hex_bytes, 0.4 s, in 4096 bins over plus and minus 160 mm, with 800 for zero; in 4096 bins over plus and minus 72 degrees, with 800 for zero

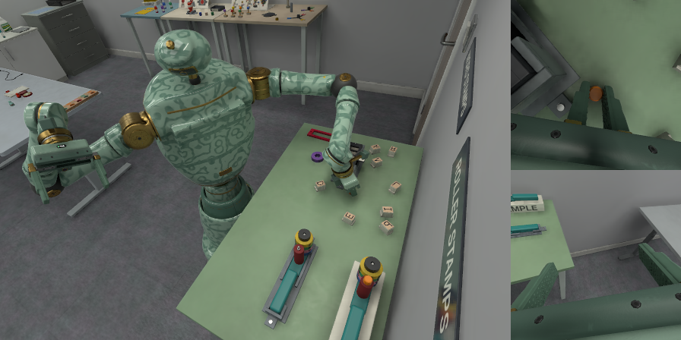R -467 420 409, 45 49 -75, -64 -40 -65, 110. L 259 789 646, 35 93 5, 16 0 -99, 18. Base. Camera 805, -9 70 71, 99 12 0

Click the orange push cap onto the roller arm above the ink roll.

80080080080080080000081689A5CC7C27FF8A4E8E800800800
